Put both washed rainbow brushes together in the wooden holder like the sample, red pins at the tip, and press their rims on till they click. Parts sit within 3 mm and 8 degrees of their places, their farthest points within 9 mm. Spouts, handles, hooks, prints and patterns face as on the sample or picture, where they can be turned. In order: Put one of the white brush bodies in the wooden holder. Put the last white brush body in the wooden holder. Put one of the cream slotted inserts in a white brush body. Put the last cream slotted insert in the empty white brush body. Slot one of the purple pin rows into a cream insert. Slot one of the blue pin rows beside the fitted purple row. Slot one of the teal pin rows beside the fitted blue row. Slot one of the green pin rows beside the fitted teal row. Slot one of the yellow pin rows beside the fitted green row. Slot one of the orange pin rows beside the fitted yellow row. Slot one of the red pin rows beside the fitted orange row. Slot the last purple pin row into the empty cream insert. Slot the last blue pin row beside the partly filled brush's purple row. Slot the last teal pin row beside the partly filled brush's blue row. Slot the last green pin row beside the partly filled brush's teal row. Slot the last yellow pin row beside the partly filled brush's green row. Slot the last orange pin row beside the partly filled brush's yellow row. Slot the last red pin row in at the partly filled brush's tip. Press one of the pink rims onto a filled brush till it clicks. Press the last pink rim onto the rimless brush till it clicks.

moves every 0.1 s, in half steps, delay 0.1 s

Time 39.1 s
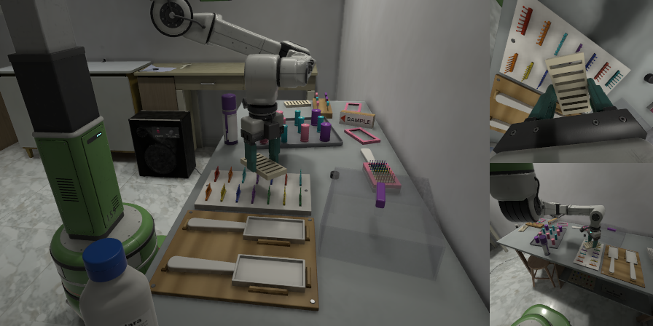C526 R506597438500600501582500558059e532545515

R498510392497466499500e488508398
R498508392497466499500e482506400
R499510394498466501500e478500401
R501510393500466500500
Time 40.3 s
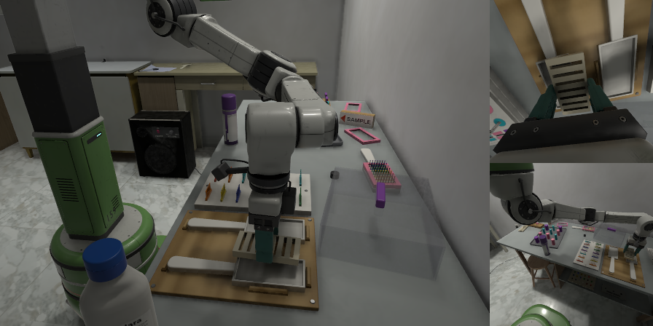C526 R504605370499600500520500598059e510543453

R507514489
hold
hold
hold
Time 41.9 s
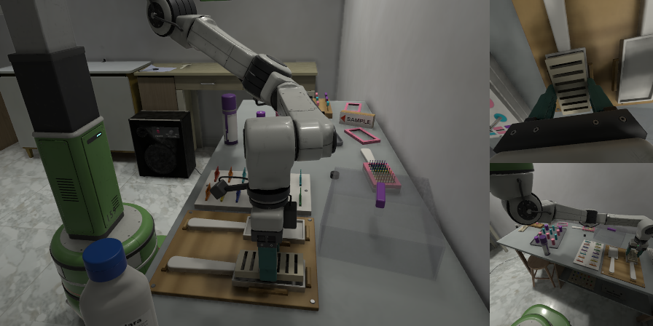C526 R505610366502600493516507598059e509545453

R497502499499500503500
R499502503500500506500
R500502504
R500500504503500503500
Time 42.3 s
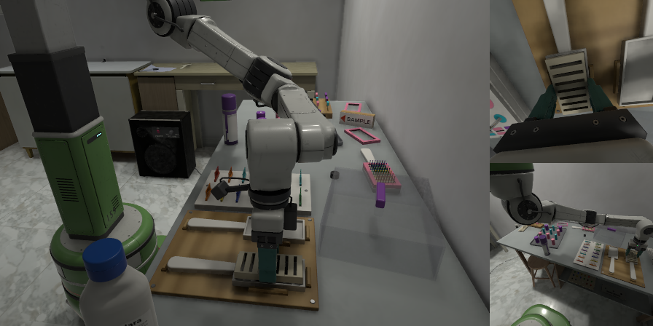C526 R504610366499600492516508598059e509546453

R499502503509502501500
R499506498515502499500
R499504498512500498500
hold
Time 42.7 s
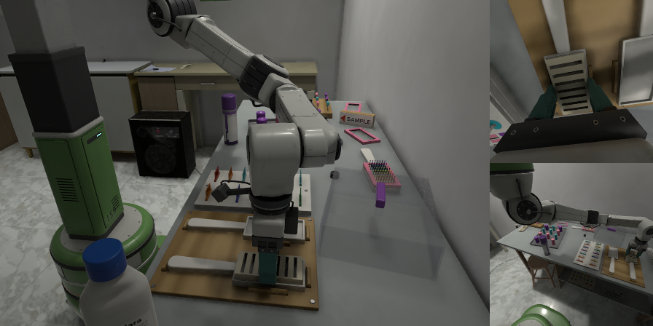C526 R504611366499600500516501599059e507545450

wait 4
R500500500
R500502500
hold
hold
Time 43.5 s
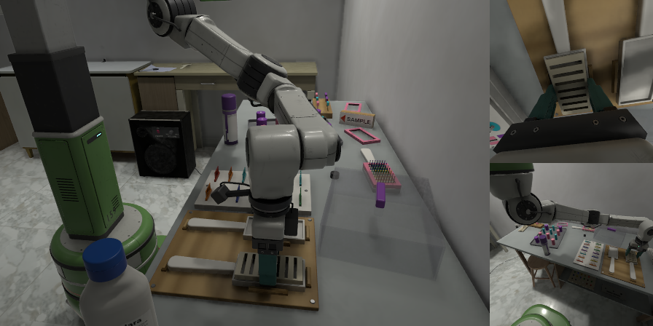C526 R504611366500600500516500599059e506544448

hold
R500502500500500500512
R500504500
hold
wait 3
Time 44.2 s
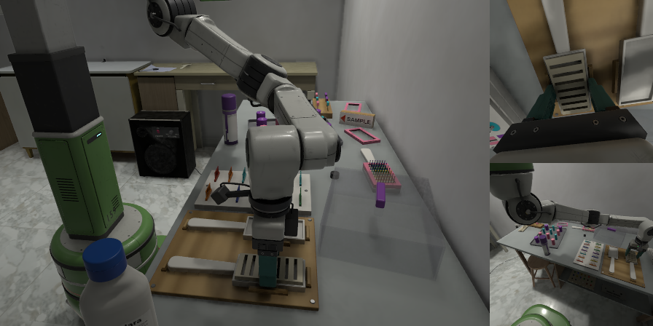C526 R505611366500600500516500599067e506544448

R498504501
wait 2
R498486501
R500470506500500500503
R506466532
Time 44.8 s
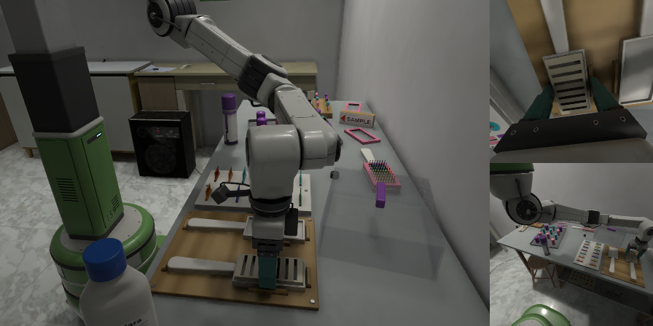C526 R504610366500600500516500599071e507543449

R512474562500498500500
R518482587e558518581
R519486602501498502500e557520596
R520490610503496501500e549524603
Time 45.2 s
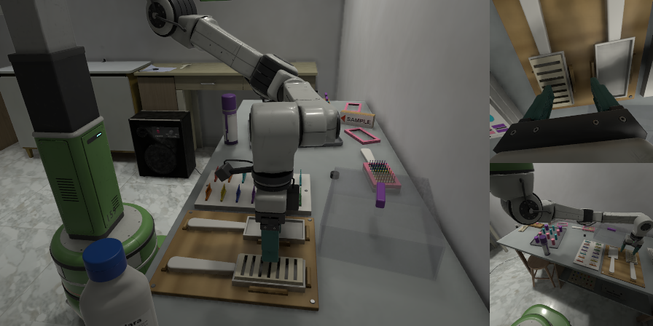C526 R507605380500600499515500599072e518547466

R520490610e540524602
R520490612502498499500e535520605
R520490612500498500500e527518607
R520490610501496502500e520516606
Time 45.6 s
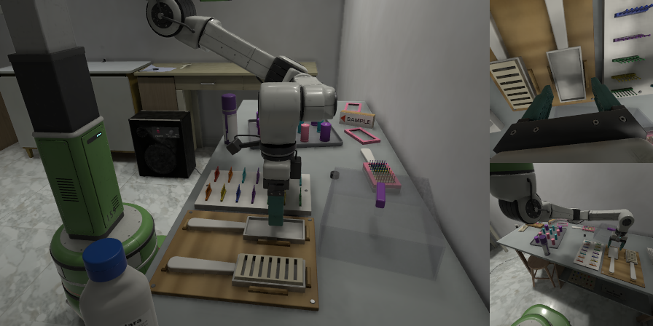C526 R511603401500600500513500599074e524551483

R520490610e514514606
R521490609502498499500e516494607
R520490612502498499500e515478610
R520490612503496501500e507482611
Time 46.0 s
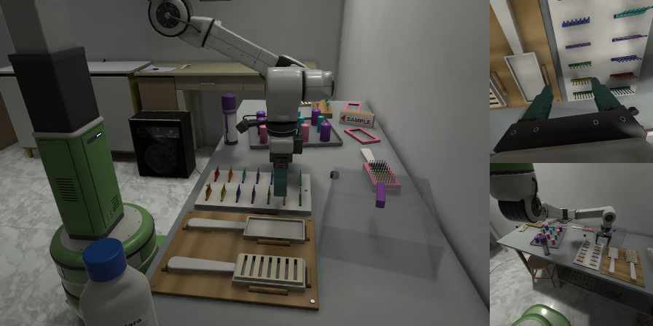C526 R516600427500600499511500599074e529551512

R520490610e494492611
R521490609500498500500e483496611
R521488609500498500500e476492613
R520490610503496501500e470490609
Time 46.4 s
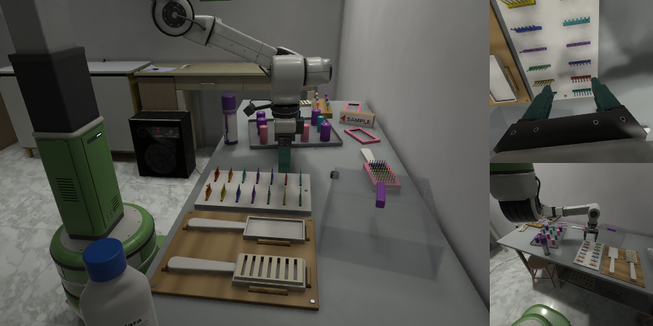C526 R520598448500600499509501600074e527550530

R520490610e463488608
R520490610500498500500e454486605
R521490609500498500500e447482603
R521490608502496499500e443480598
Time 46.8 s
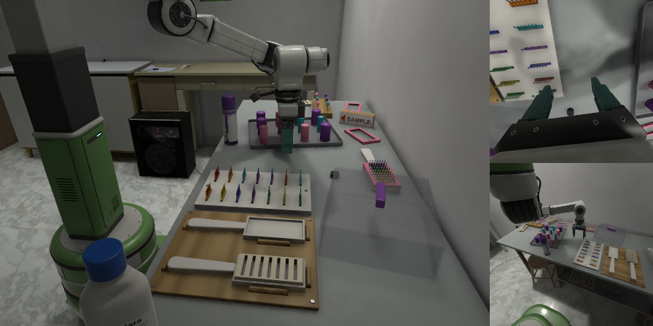C526 R524596471500600500507500600074e519548554

R521492608e438478591
R520492610501498502500e431478585
R520494610501496502500e426478581
R521498608e425478573
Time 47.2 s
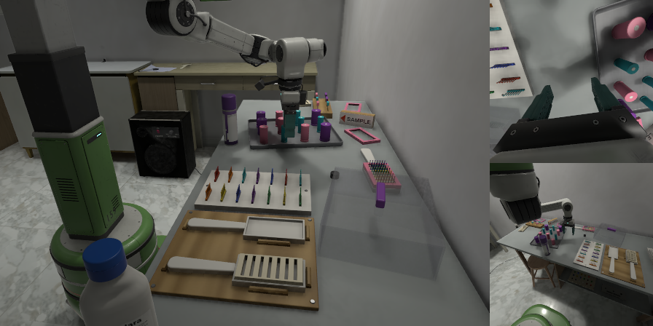C526 R529595495500600500505500600074e505544574

R521500608e424476566
R521500609500498500500
R521498609502496499500
R519498608502496499500
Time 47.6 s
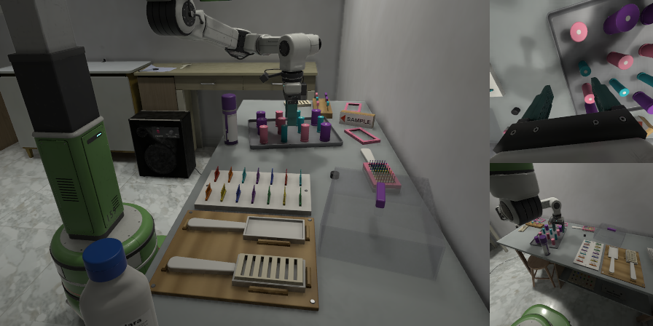C526 R533595518500600500503500600074e489539588

R519498608
R521500609500496500500e441478530
R521500609
R521500609
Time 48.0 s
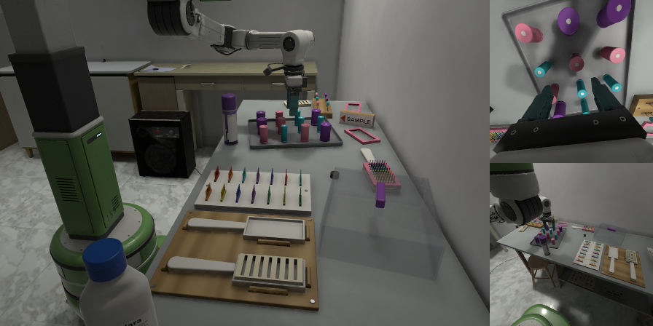C526 R537594542500600500501500600074e475535596

R519498608500498500500
R521500608502496499500
R521500609502496499500
R521498609
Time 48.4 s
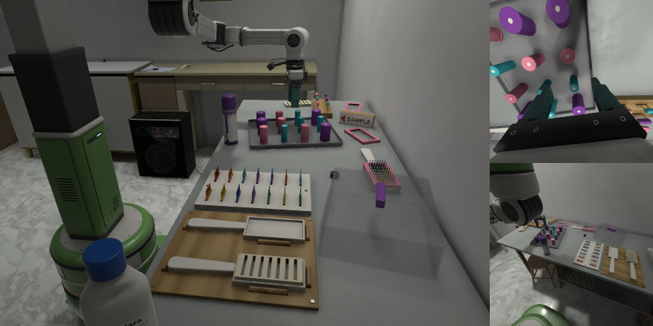C526 R542594565499600500499500600074e466533599

R520500610500496500500
R519504608
R518510606501498497500
R520518606501498497500
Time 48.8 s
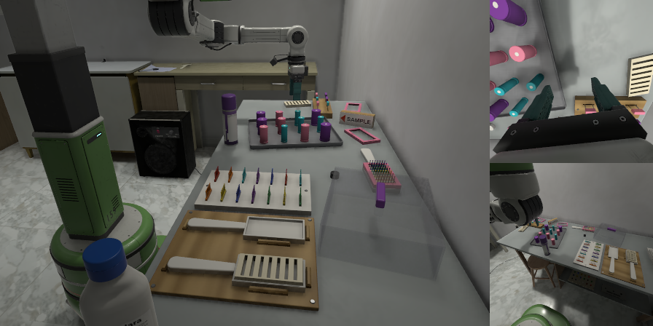C526 R546595589499600499496501600074e465532599

R522524605502496499500e526496495
R521528603e535498491
R519528604502498499500e545500488
R519530602502498499500e553502482
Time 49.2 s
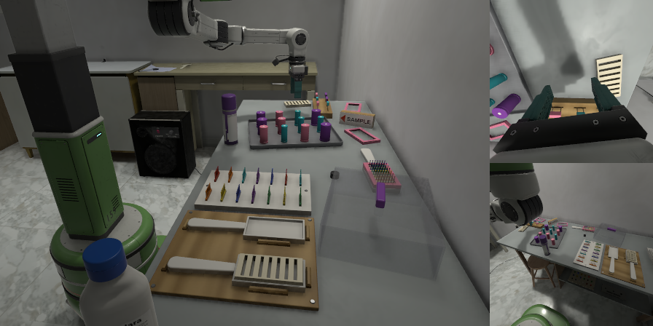C526 R551599612500600500494500600074e470532598

R520532593502498499500e564502476
R515534565502498499500
R509530537502498499500
R504518516
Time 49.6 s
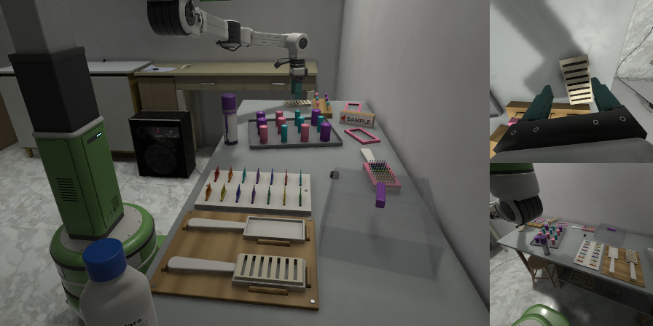C526 R554607632500600499493501600074e484533593

R501506504
hold
hold
hold
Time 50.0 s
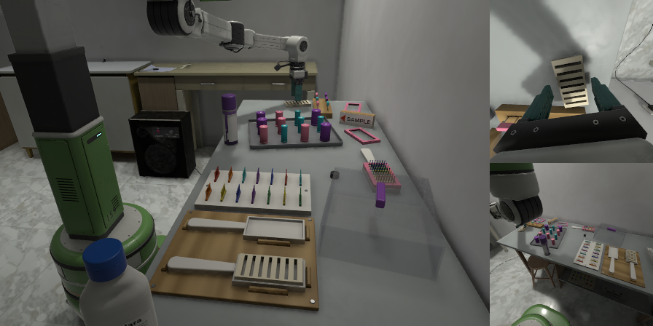C526 R554609633500600500493500600074e484533592

hold
hold
R502498499
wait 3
R505510502
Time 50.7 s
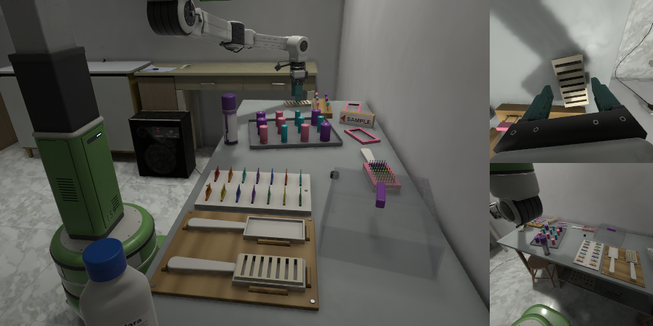C526 R555608633500600500493500600074e484533592

R511520502
R509528501
R504528500500498500481
R500522500
